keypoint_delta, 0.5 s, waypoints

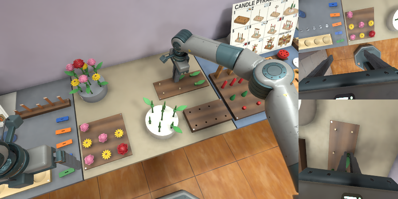R 122 765 548, 0 100 0, -31 0 95, 13. L -295 548 61, 0 100 0, 96 0 29, 128. Base. Camera 793, -2 88 48, 100 2 0

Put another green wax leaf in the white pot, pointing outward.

R484402449486501503513501497 L500500500499500500499500500 B500500500
